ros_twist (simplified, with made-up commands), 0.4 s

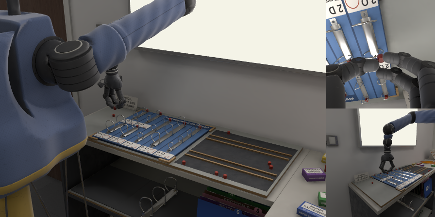R 631 100 900, 7 -2 -100, 27 96 0, 0, tips 0 -14 159, 15 13 163, -15 2 157. Base. Camera -735 -1113 1599, 77 52 -36, 56 -83 -1

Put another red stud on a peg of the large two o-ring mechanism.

twist: {linear: {x: 0.084, y: -0.055, z: -0.005}, angular: {x: 0.00, y: 0.00, z: 0.13}}
gripper: {position: 0.000}
thumb: {thumb_x: 0.000, thumb_y: 0.000, thumb_z: 0.000}
index: {index_x: 0.000, index_y: 0.000, index_z: 0.000}
middle: {middle_x: 0.000, middle_y: 0.000, middle_z: 0.000}
cmd_vel: {linear: {x: 0.000, y: 0.000}, angular: {z: 0.000}}
